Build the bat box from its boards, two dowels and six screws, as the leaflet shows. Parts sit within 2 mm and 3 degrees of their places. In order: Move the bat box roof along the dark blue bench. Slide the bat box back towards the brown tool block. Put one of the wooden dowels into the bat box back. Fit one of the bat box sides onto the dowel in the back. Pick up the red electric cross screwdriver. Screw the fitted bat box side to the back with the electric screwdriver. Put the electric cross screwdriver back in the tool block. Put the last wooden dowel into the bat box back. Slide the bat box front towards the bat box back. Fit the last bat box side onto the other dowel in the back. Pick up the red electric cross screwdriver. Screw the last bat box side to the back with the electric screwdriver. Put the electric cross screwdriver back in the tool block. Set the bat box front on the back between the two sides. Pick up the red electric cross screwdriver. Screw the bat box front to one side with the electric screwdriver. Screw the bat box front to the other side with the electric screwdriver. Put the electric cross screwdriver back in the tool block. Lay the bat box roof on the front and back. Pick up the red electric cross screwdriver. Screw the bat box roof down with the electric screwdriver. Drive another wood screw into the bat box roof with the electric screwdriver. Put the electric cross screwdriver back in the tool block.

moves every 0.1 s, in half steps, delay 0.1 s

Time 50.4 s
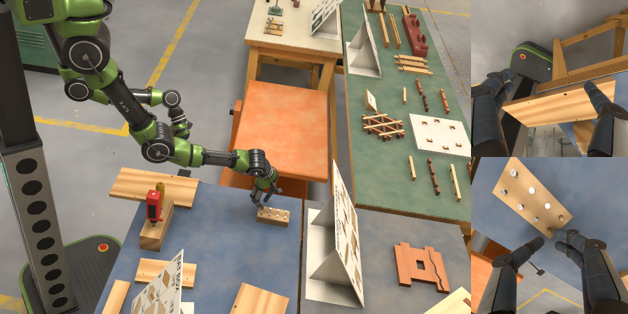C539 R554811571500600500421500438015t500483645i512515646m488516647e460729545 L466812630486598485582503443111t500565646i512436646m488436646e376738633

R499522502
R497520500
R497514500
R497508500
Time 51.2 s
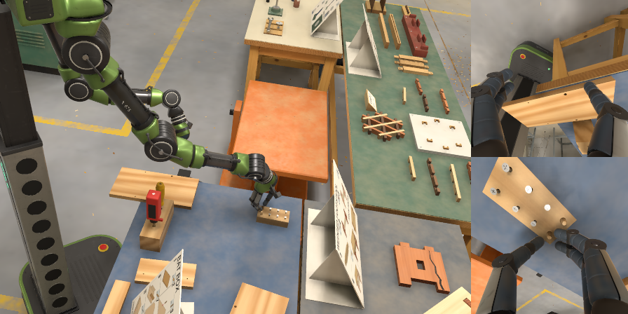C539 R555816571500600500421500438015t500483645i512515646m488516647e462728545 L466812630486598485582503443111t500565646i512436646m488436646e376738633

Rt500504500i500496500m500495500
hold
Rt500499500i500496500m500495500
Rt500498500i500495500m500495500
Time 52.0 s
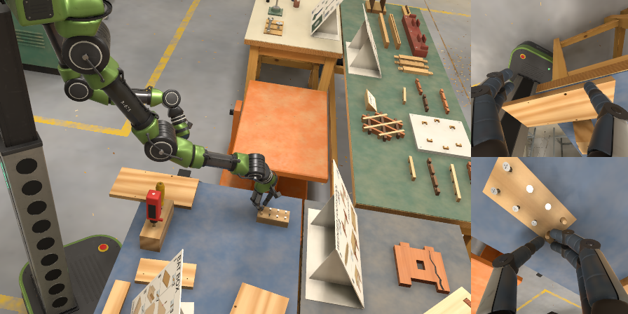C539 R555816571500600500421500438007t500484645i512508647m488507647e461728545 L466812630486598485582503443111t500565646i512436646m488436646e376738633

Rt500506498
Rt500505499i500497499m500497499
Rt500503499m500498499
Rt500500501i500499500m500500501
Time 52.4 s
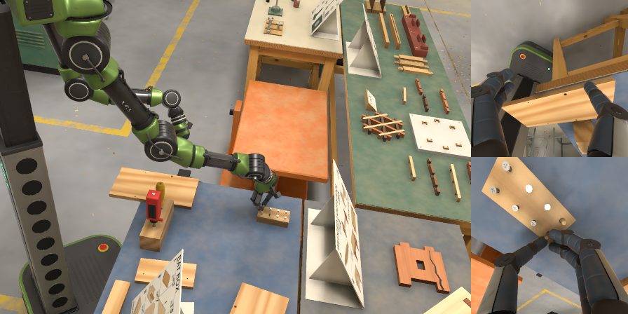C539 R555816571500600500421500438000t500489644i512508645m488504645e462728545 L466812630486598485582503443111t500565646i512436646m488436646e376738633

Rm500501501
hold
Rt500502500i500498500m500499500
Rt500502499
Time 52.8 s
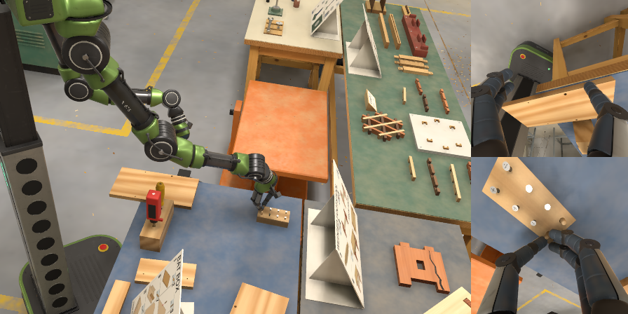C539 R555816571500600500421500438001t500488645i512508646m488505646e462728545 L466812630486598485582503443111t500565646i512436646m488436646e376738633

Rt500502499i500497499m500498499
Rt500502499i500496499
L499498502
R497494500m500499500 L506492518498496499500
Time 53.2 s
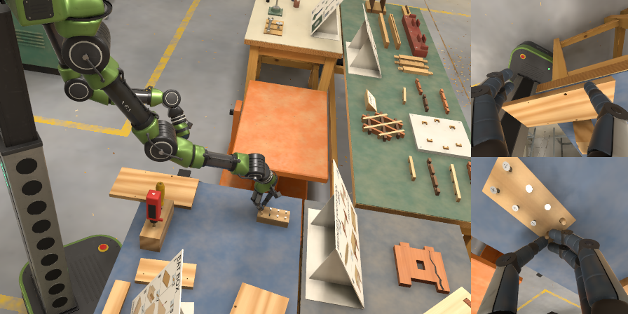C539 R555816571500600500421500438000t500489644i512507646m488503645e462728545 L466812630486598485582503443111t500565646i512436646m488436646e376738633

R497490500t500502499 L513486534500492497500
R497480500 L511484536
R497468500 L506490524
R493456502t500502499i500496498
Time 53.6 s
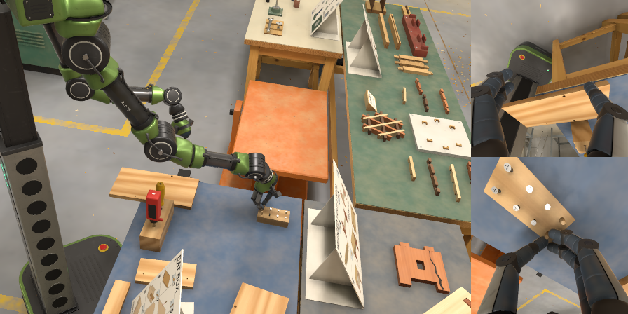C539 R555814571500600500421500438000t500489644i512507646m488503645e460728545 L468810635488598485584502445111t500565646i512436646m488436646e377738634

R487450502500498500500
R468452513500492500500
R447460523500484500500m500499500
R416476537500474500500
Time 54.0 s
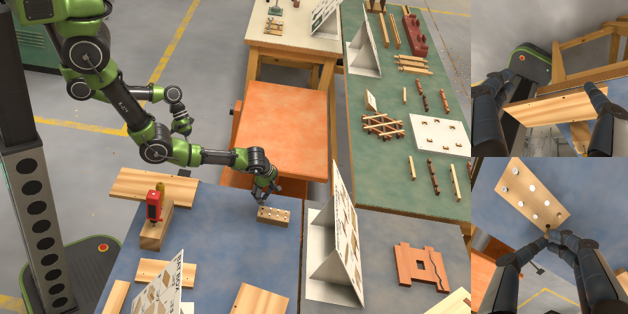C539 R552807572500600500423500437000t500490644i512507646m488502645e454731544 L468810635488598485584502446111t500565646i512436646m488436646e377738634

R392486547500464500500t500503499i500496498m500499499
R374496553500458500500t500504499i500495498m500499499
R364500558500456500500t500505499i500494498m500498499
R363502560500456500500
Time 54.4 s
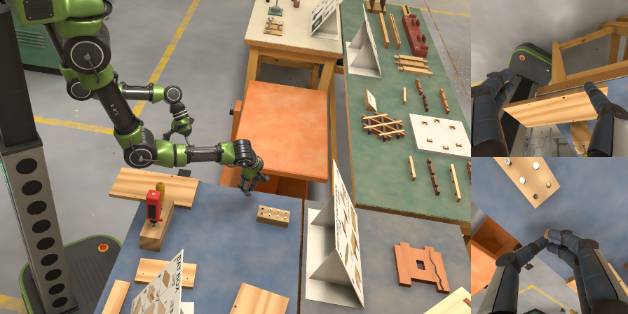C539 R536805579501600500436500423000t500490644i512507646m488501645e439737543 L468810635488598485584502446111t500565646i512436646m488436646e377738634

R363504560499456502500
R363504560500454503500i500493497m500498499
R363504560500454503500i500492497
R363504560502454501500
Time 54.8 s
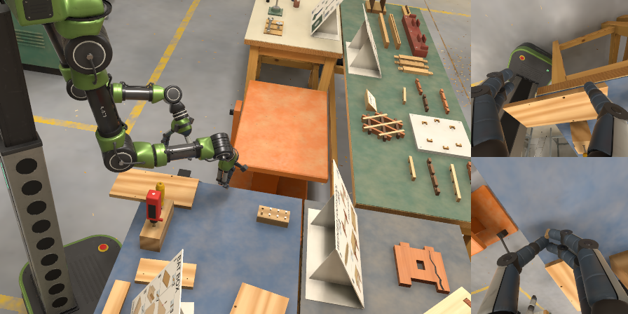C539 R514805589501600499457500410000t500491644i512507646m488501645e424740540 L468810635488598485584502446111t500565646i512436646m488436646e377738634

R363504560502456501500
R361504558502456501500
R361502558502456501500
R361504558502456501500
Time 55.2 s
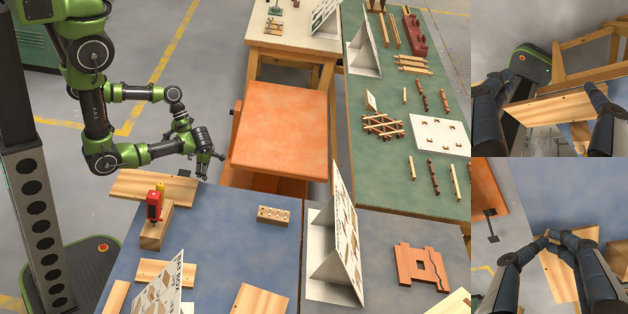C539 R491806598501600500481500402000t500490644i512506646m488501644e414740535 L468810635488598485584502446111t500565646i512436646m488436646e377738634

R367504558502456501500
R381512551502460501500
R401518542502466501500
R430528530502476501500
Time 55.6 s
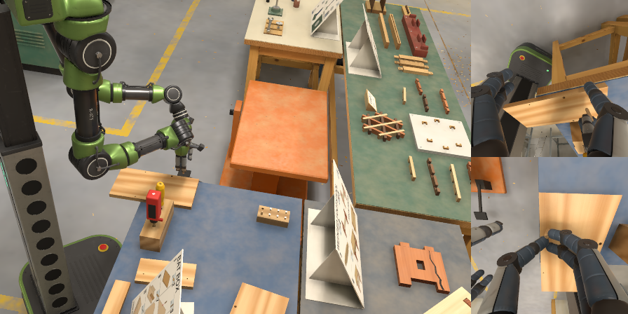C539 R471807607501600500505500400000t500490644i512506646m488501644e409740530 L468810635488598485584502446111t500565646i512436646m488436646e377738634

R456532518
R478530510t500502499i500495497m500499500
R490522502500498500500t500501500i500496498m500501501
R496512502
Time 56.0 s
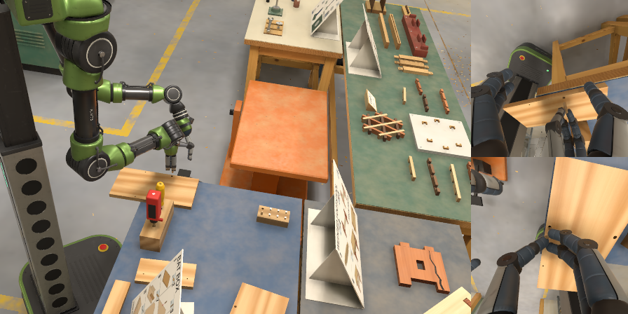C539 R463812610500600500513500401000t500490645i512506646m488501645e409740529 L468810635488598485584502446111t500565646i512436646m488436646e377738634

Rt500501500
L498498499
R500500500
hold
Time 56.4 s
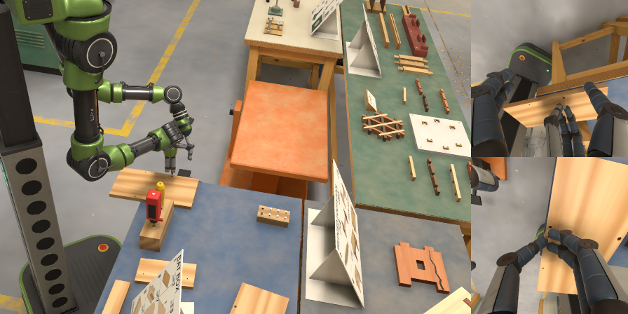C539 R463813610501600500513500401000t500489645i512506646m488502645e409740529 L468810635488598485584502446111t500565646i512436646m488436646e377738634

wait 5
R498500499
hold
hold
R498502493505500504500
R498502490510500506500 L500498497
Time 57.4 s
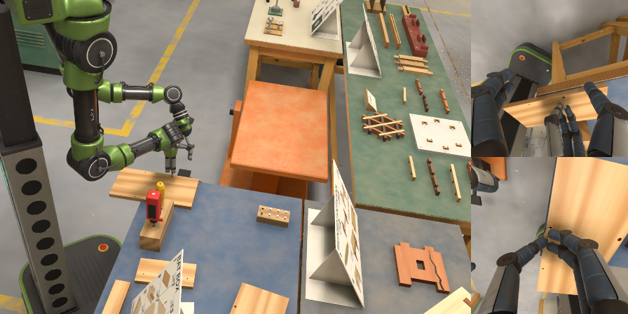C539 R464814610501600500513500401000t500489645i512506646m488502645e409740529 L468810635488598485584502446111t500565646i512436646m488436646e377738634

R498504487513500509500
R499504489515500507500
hold
R498502496506500502500
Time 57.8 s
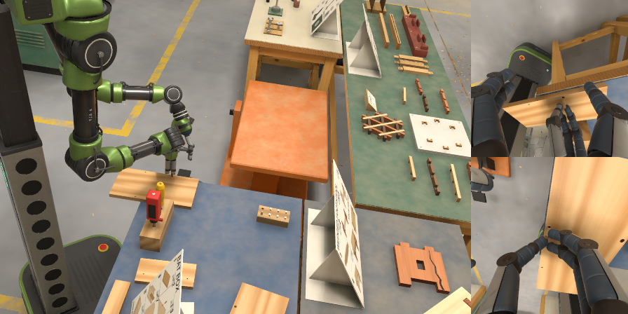C539 R463814609496600507513508401000t500489645i512506646m488502645e408739529 L468809635488598485584502446111t500565646i512436646m488436646e378738634

R497500497
hold
hold
hold
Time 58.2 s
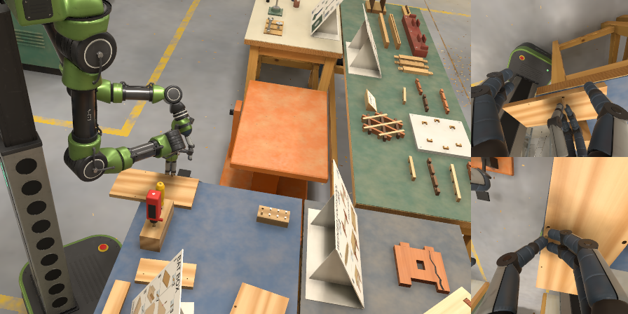C539 R463814608495600509513509401000t500489645i512506646m488502645e407739529 L468809635488598485584502446111t500565646i512436646m488436646e378738634

hold
R498500499501500498500
R498500499503500497500
R498504499505500497500
R498506499505500497500
R498508499t500503499i500497499
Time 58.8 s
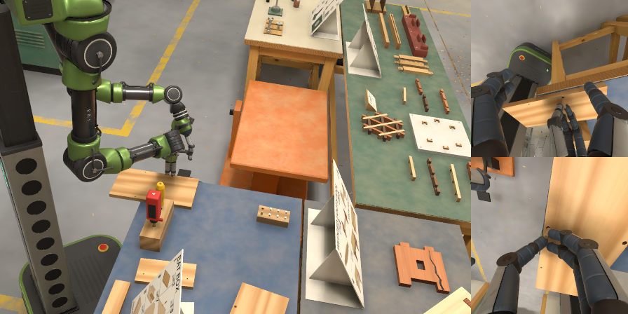C539 R463815608497599510513511401000t500489645i512506646m488502645e406739528 L468810635488598485584502446111t500565646i512436646m488436646e378738634

R500508500
R499508502
hold
Rm500499500
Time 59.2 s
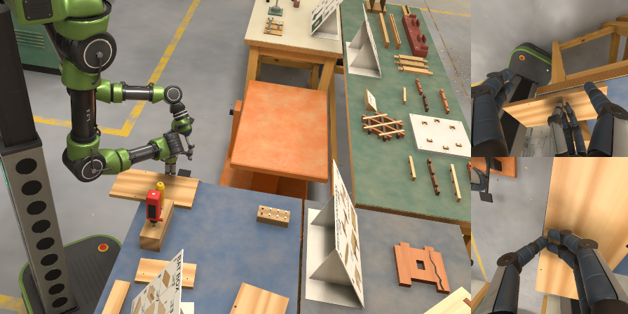C539 R463816608497599511513512402000t500490645i512506646m488502645e406739528 L468809635488598485584502446111t500565646i512436646m488436646e378737634

R498502499t500503499i500496499
Rt500504498i500495498m500498499
Rt500505498m500498499
Ri500494498m500497499
Rt500506498m500497499
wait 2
Rt500504498i500497498m500500499
R498500499t500495500i500506500m500510501
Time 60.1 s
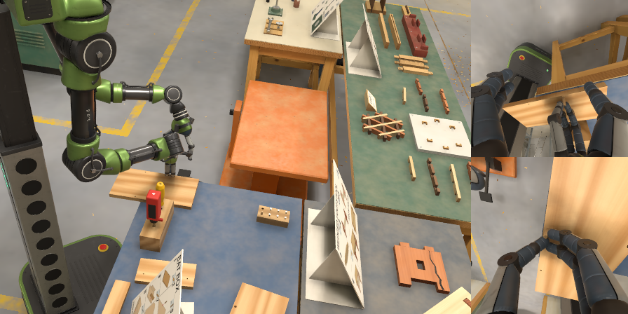C539 R463817608497599511513512402000t500491645i512505646m488500645e406739528 L468809635488598485584502446111t500565646i512436646m488436646e378738634

Rt500486501i500516501m500520502
R498498499t500484501i500518501m500523502
R498494499t500487501
R498486499t500494500i500507500 L497500500
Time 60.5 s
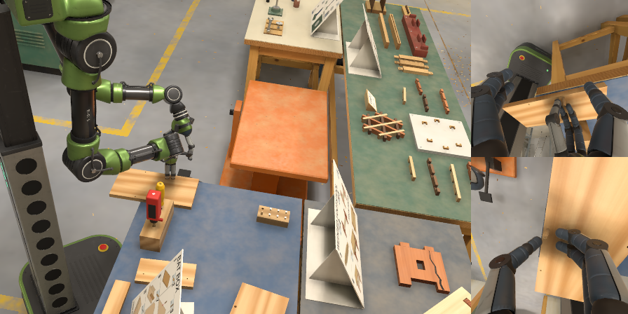C539 R463817608497599511513512402029t500476645i512522647m488522647e406739528 L468810635488598485584502446111t500565646i512436646m488436646e378738634

R498478499
R498472499
R501476493
R507484485
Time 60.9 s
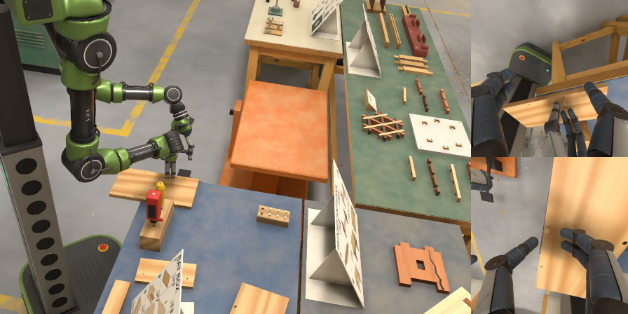C539 R463813608497599512513512402034t500474645i512525647m488525647e405739527 L468810635488598485584502446111t500565646i512436646m488436646e377738634

R511494475
R515498470
R511502475
R507506482
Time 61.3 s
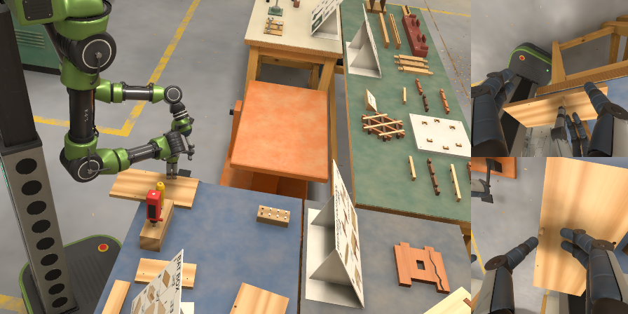C539 R466812604497599512513512402034t500474645i512525647m488525647e404739527 L468810635488598485584502446111t500565646i512436646m488436646e377738634

R501512493
R500520497
R500522500
R499524502
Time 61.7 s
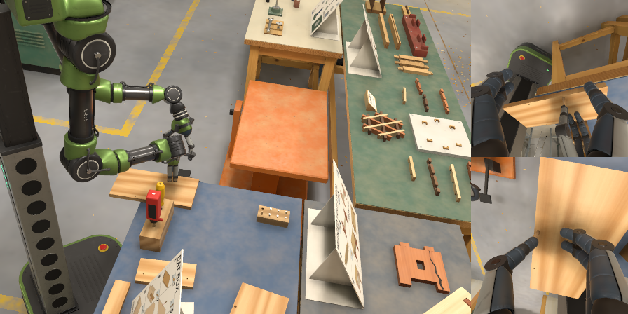C539 R466815603497599512513512402034t500474645i512525647m488525647e404739528 L468810635488598485584502446111t500565646i512436646m488436646e378737634

R498526499
R498528499
R497526497
R497524497t500499502
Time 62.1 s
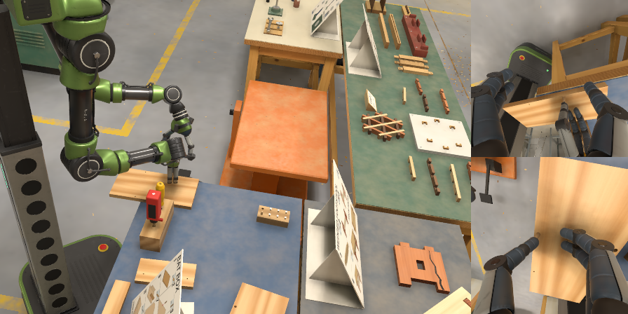C539 R466816604497599513514513402033t500475644i512525647m488525647e405739528 L468810635488598485584502446111t500565646i512436646m488436646e378737634

hold
Rt500498503
Rt500497503
Rt500496503
R498522496
hold
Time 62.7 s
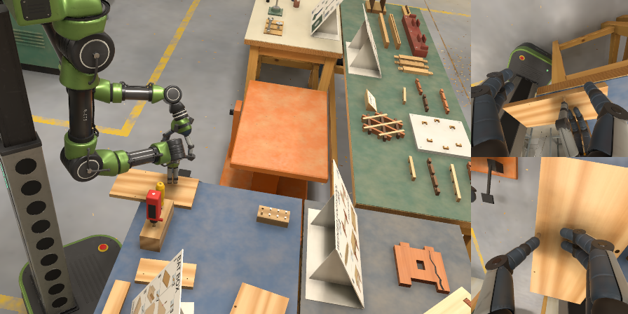C539 R466816604497599514514514402032t500476645i512525647m488525647e405739528 L468810635488598485584502446111t500565646i512436646m488436646e378737634

R498520496t500486503i500508500m500508500
R498516496t500475502i500517500m500516500
R498506496t500470501i500517500m500516500
R498490499t500473499
R497464503498498499500t500495499
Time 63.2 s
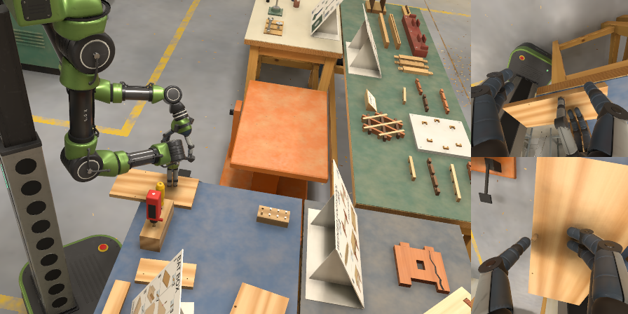C539 R466818603497599512513512402071t500451647i512540647m488539647e405739528 L468810635488598485584502446111t500565646i512436646m488436646e378738634

R495448509500494497500t500507500
R492442522501488496500t500510500
R490440539502480491500
R491448548502476491500
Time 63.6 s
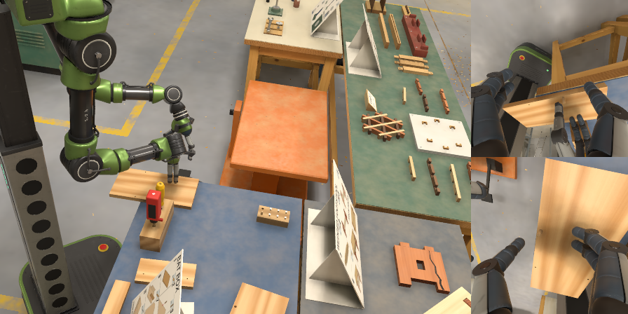C539 R466810605498599512517512402071t500454646i512543647m488543647e405739527 L468810635488598485584502446111t500565646i512436646m488436646e377738634

R493462542502478491500
R494476529t500501500
R496486515503492497500
hold
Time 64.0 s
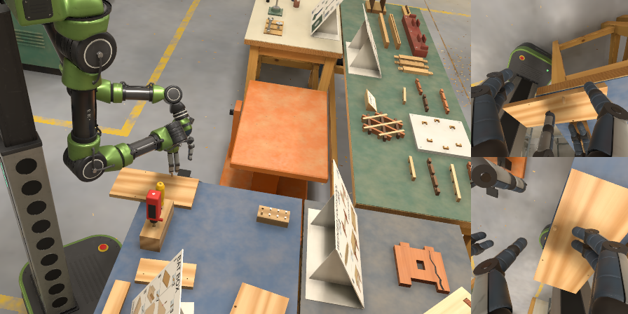C539 R465804612501599513528512405070t500455646i512543647m488543647e407739528 L468810635488598485584502446111t500565646i512436646m488436646e378738634

R497498500
L498498499
hold
hold
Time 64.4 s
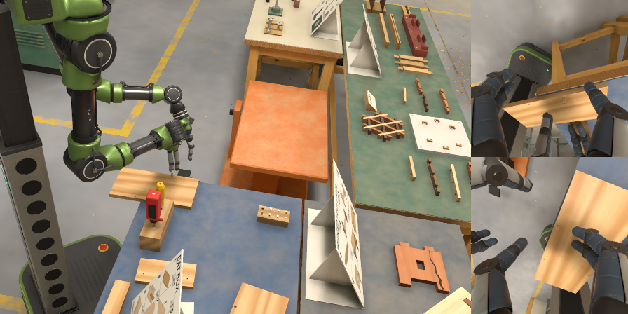C539 R465804612501599514530513405070t500456646i512543647m488543647e407739528 L468810635488598485584502446111t500565646i512436646m488436646e378738634

hold
B500501497
B501504489
B502510477
B502515464
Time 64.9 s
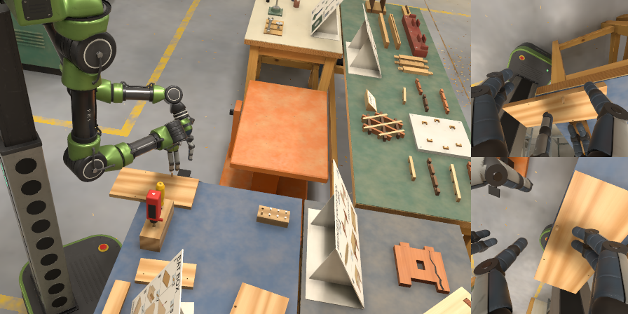C539 R465804611502599514528513405070t500456646i512543647m488543647e405739529 L469809634488598485583502444111t500565646i512436646m488436646e379738636

B503520453
B504523443
B506527434
B506530426
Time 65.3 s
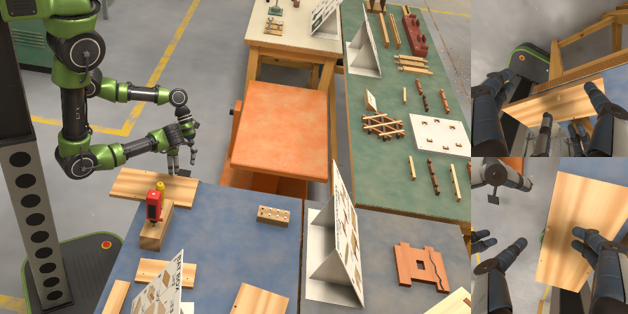C539 R466804605504599513514513402070t500456646i512543647m488543647e395739532 L474809627486598487574502433111t500565646i512436646m488436646e385738642

B507532421
B507532419
B507533419
B506532420
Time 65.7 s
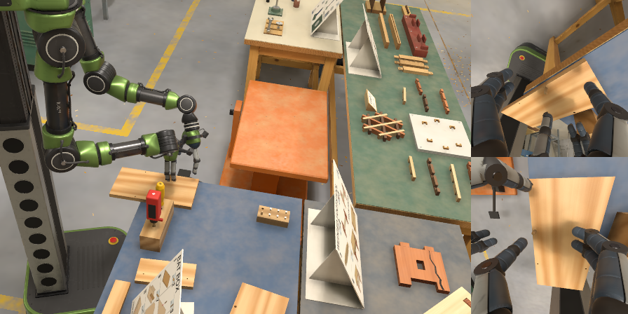C539 R467804595506599512492513401070t500456646i512543647m488543647e381739541 L479810615483598491557502418111t500565646i512436646m488436646e397737649

B506531423
B506529429
B505526436
B504522445
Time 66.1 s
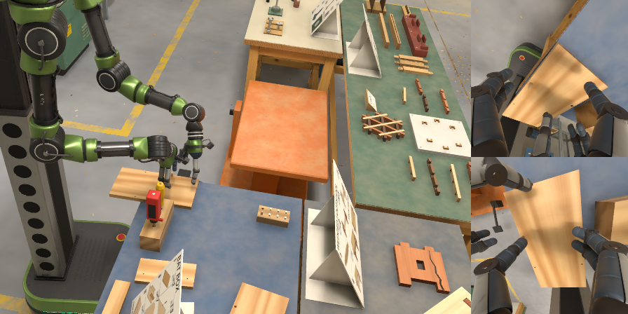C539 R466804586509599511471513405070t500456646i512543647m488543647e370739550 L482809603481598494538502408111t500565646i512436646m488436646e408737654

B503517456
B502513468
B501508481
hold
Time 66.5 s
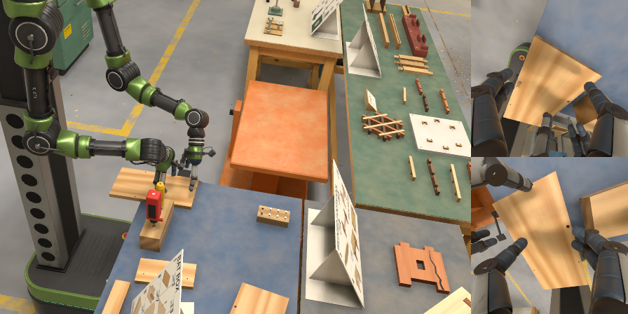C539 R464804581510599509460513409070t500456646i512543647m488543647e365739556 L482810596481598497527502404111t500565646i512436646m488436646e413738655

hold
hold
hold
hold
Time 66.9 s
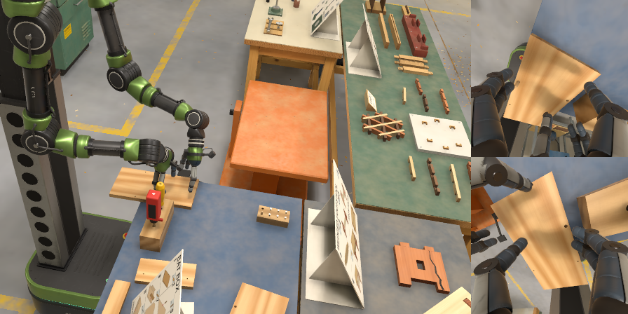C539 R464804580510599509459513410070t500456646i512543647m488543647e365739556 L482810595481598497527502404111t500565646i512436646m488436646e413738655

hold
R506492500501502498500 L516492500498498496500
R517484496502504494500 L535484499499496492500
R537468487505508488500 L564470496496492486500
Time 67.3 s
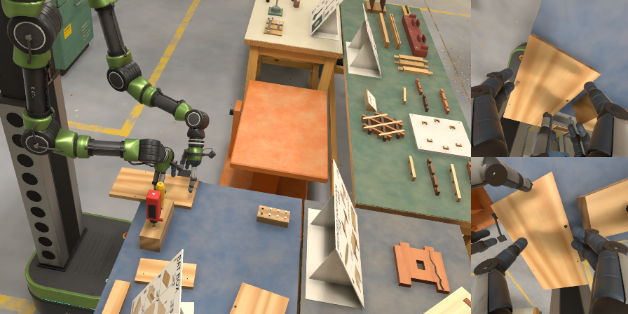C539 R464803580510599510459513410070t500456646i512543647m488543647e366739556 L483809595482598496527501404111t500565646i512436646m488436646e414737655

R557454480507512482500 L582464496494490482500
R575436467511516478500 L582462499494488482500
R586424455512518473500 L568468500494490485500
R586416439512522473500 L541478501496494489500
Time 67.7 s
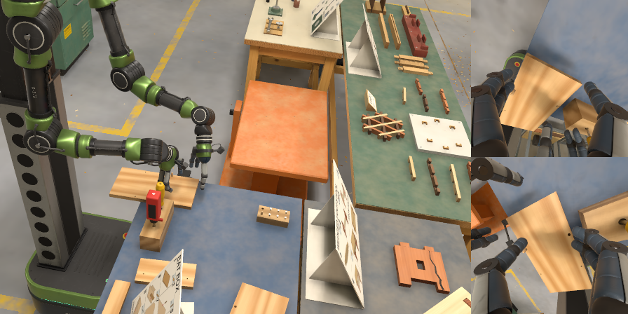C539 R474796577520597513455521413070t500456646i512543647m488543647e369740557 L496804595491599493532496405111t500565646i512436646m488436646e419736653

R578416427512522473500
R567416412511524475500
R553422401508524478500
R538428388506526481500
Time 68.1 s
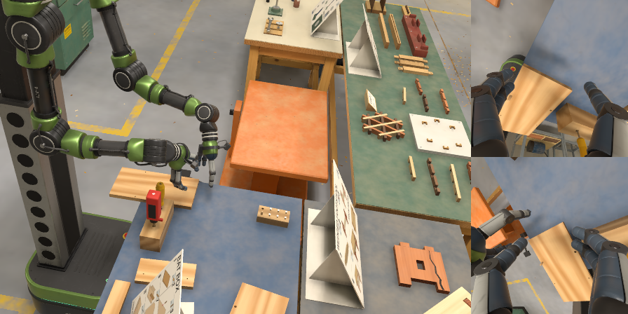C539 R487783565536592516448534421070t500456646i512543647m488543647e373740557 L500802595494599492534494406111t500565646i512436646m488436646e419736653

R523436380503528484500
R505448373502528488500
R492456370501528493500
R476468367503528497500 L499498502
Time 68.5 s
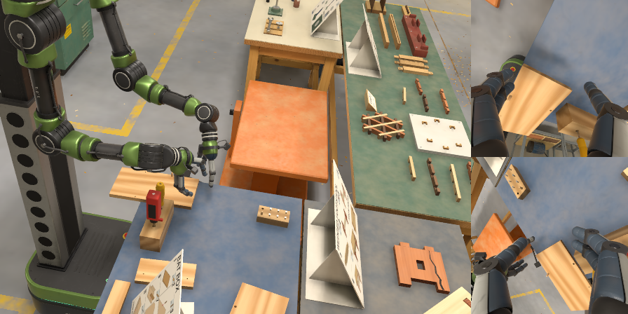C539 R491772546545588513440541431070t500456646i512543647m488543647e375740557 L500802595495600492534494406111t500565646i512436646m488436646e419736653

R462478368502528501500
R448492369500528506500
R439502375501528508500
R429510380502528513500
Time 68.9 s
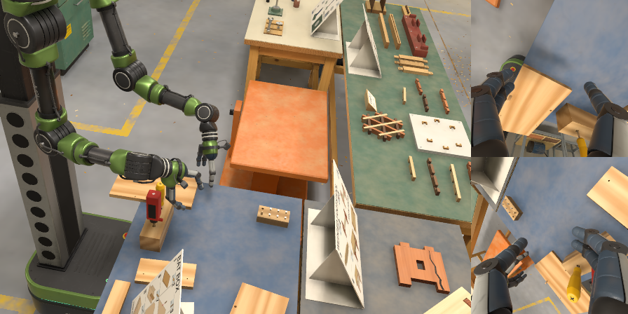C539 R486769524546588507430541441070t500456646i512543647m488543647e376740557 L500802595495600492534494406111t500565646i512436646m488436646e419736653

R424518383504528514500
R417526388506530518500
R413532392507530519500
R409538397507532522500
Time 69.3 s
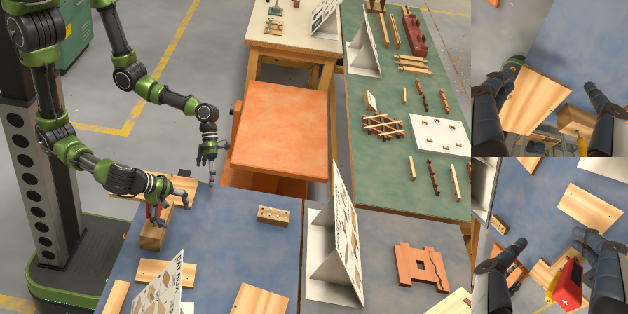C539 R474772504540591503419537455070t500456646i512543647m488543647e377740556 L500802595495600492534494406111t500565646i512436646m488436646e419736653

R408544401509532523500
R407548403510532522500
R408552404510534522500
R411556404512536523500
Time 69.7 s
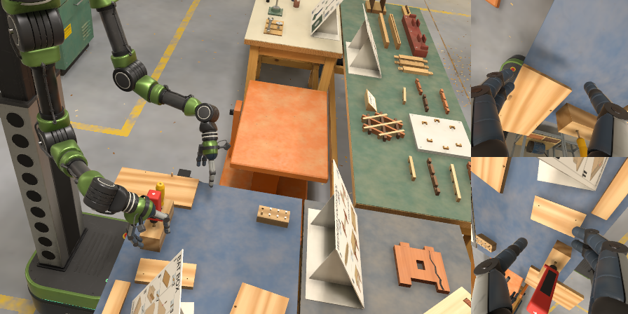C539 R459780488530595502409529472070t500456646i512543647m488543647e379740553 L500802595495600492534494406111t500565646i512436646m488436646e419736653

R415560402512536523500
R425560397510538522500 L499500502
R432562395507536522500
R442566393505536522500
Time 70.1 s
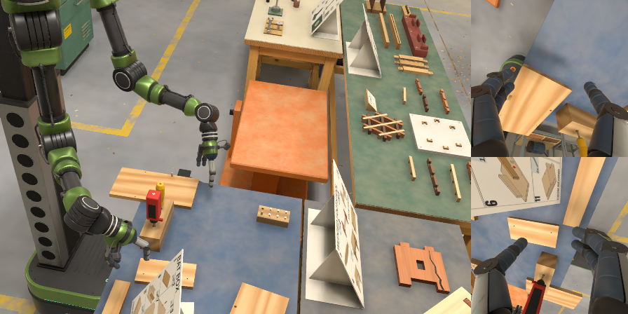C539 R446790471519598504402519493070t500456646i512543647m488543647e382739545 L500802595495600492534494406111t500565646i512436646m488436646e419736653

R448570391500532521500
R458574398498526521500
R464578412496520520500
R475578437494512519500
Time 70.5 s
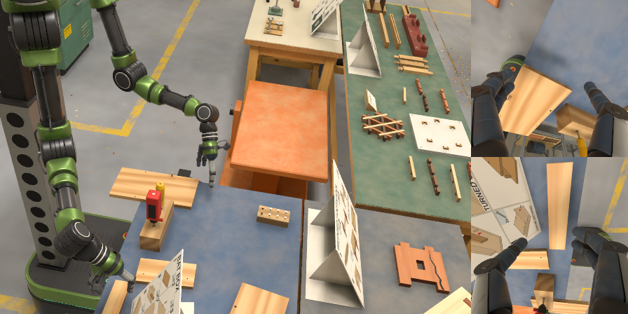C539 R438801454508600503401507510070t500456646i512543647m488543647e386737532 L500802595495600492534494406111t500565646i512436646m488436646e419736653

R482570459494506513500
R488554480
R494536492
hold
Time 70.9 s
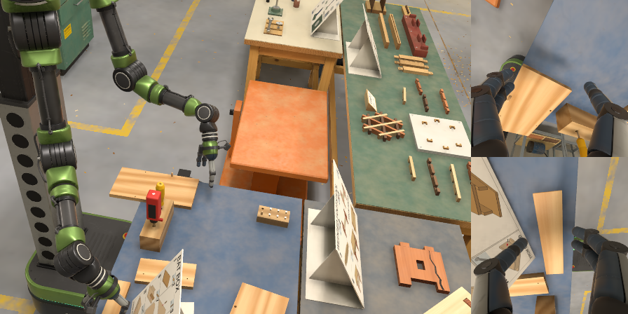C539 R435813446500600501401500514070t500456646i512543647m488543647e388735526 L500802595495600492534494406111t500565646i512436646m488436646e419736653

hold
hold
hold
hold
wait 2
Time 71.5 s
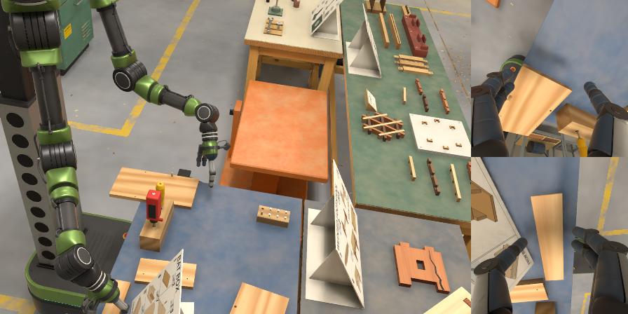C539 R435814446500600500401500514070t500456646i512543647m488543647e388734526 L500802595495600492534494406111t500565646i512436646m488436646e419736653

R497510503
R497522503
R497538503
R497542503499500502500
R497538503
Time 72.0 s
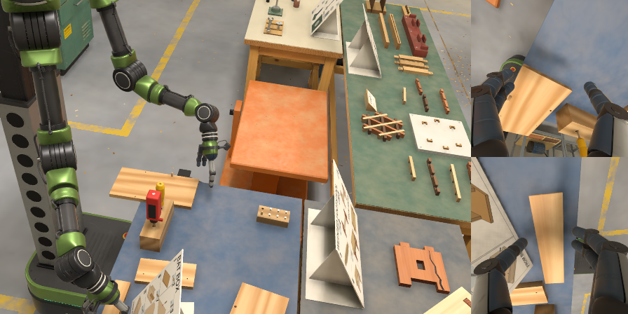C539 R435818446500600500401500514070t500456646i512543647m488543647e389734525 L500802595495600492534494406111t500565646i512436646m488436646e419736653

R499528502
hold
hold
hold
